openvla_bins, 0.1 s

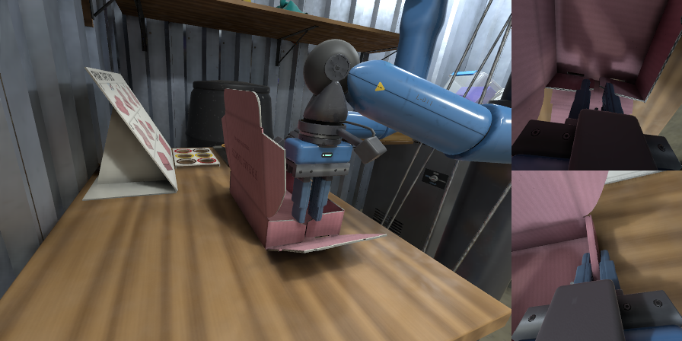R -1 22 599, -77 64 -4, -33 -34 88, 14. L 87 70 403, -8 94 32, 94 -4 34, 22. Base. Camera 1068, 7 -94 -32

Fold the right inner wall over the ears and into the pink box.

128 128 129 132 133 132 0 128 128 128 128 128 128 60 128 128 128
